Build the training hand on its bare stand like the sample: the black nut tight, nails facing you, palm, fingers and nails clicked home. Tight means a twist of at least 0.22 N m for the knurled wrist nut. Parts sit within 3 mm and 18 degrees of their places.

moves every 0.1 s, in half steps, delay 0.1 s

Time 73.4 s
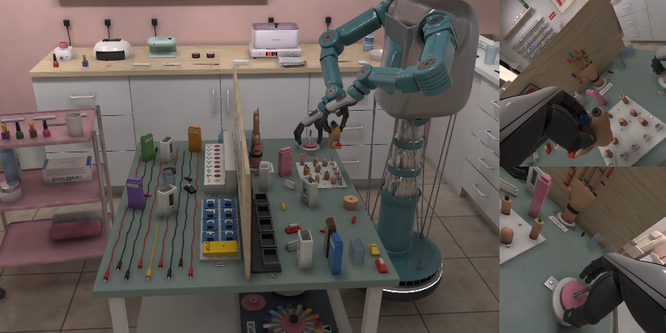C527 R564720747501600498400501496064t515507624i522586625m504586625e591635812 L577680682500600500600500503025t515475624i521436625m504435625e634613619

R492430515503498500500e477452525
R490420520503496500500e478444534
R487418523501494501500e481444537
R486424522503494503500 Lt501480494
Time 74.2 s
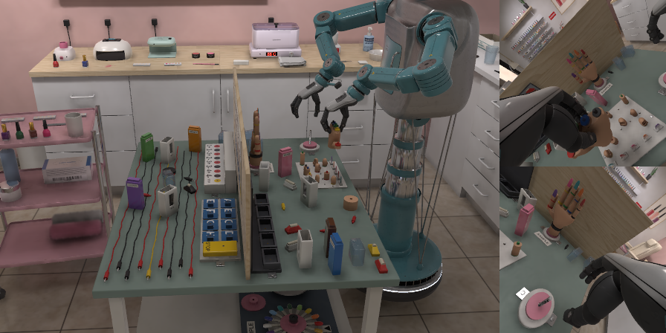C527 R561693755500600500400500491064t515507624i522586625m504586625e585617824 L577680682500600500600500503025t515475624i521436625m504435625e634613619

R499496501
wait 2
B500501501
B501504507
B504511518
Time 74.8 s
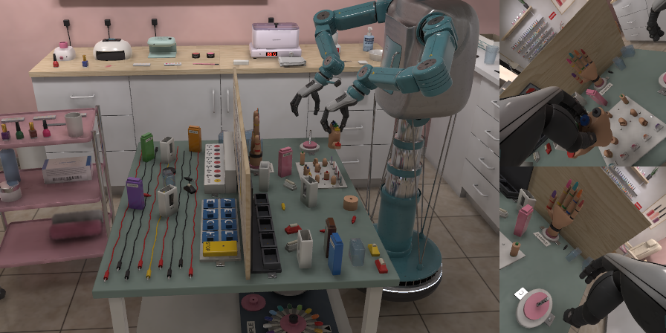C527 R560692755500600501400500491064t515507624i522586625m504586625e585616825 L577680682500600500600500504025t515475624i521436625m504435625e634613619

B506518532
B508526545
R501500496 B510532555
B511537563
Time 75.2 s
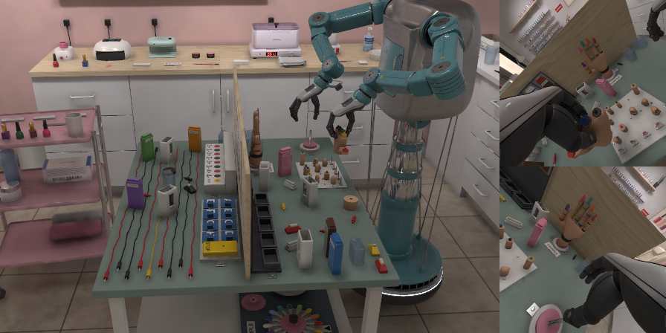C527 R558692738500600500402500482064t515507624i522586625m504586625e577616809 L581680666500600500599500513025t515475624i521436625m504435625e644613609

B511540569
B512542573
B512543574
B511542573
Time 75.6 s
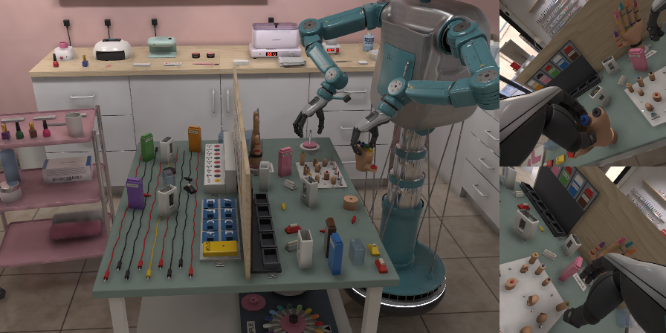C527 R559692697500600501407500462064t515507624i522586625m504586625e562616771 L596680632500600500594500533025t515475624i521436625m504435625e670613589

B511539569
B510535562
B509531553
B508525543
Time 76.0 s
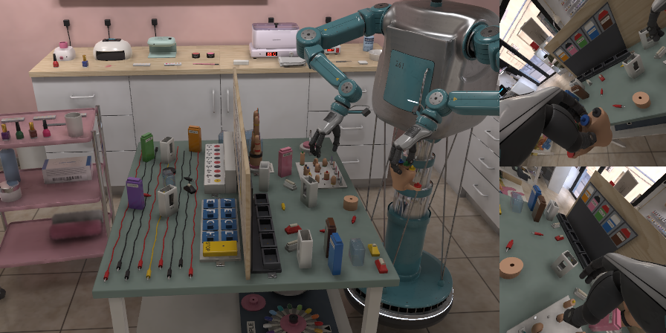C527 R569692657500600501417500444064t515507624i522586625m504586625e556616731 L619680602500600500585500552025t515475624i521436625m504435625e700613575

B506517531
B503509517
hold
hold
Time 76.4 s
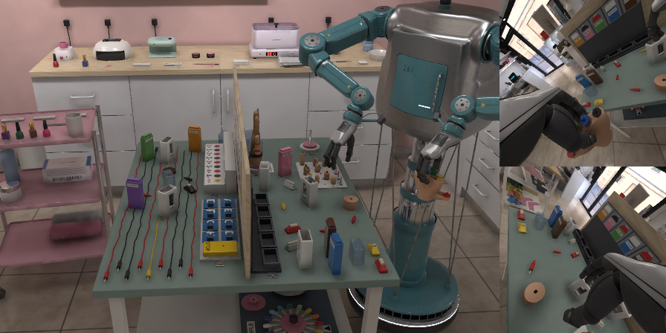C527 R577692639499600501423500436064t515507624i522586625m504586625e556616711 L632680589500600500580500560025t515475624i521436625m504435625e715613570

hold
hold
hold
hold
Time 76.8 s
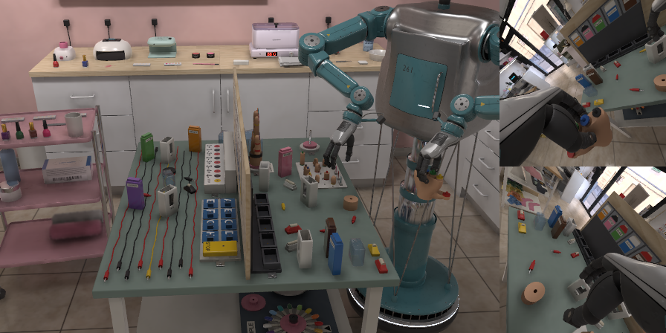C527 R576692640500600501423500436064t515507624i522586625m504586625e556616711 L632680589500600500580500560025t515475624i521436625m504435625e715613571

hold
R513504482t500504500i499496500m500496500
R529512464t500505500i499498500m500499500
R538532451t500503500i500498500m500498500
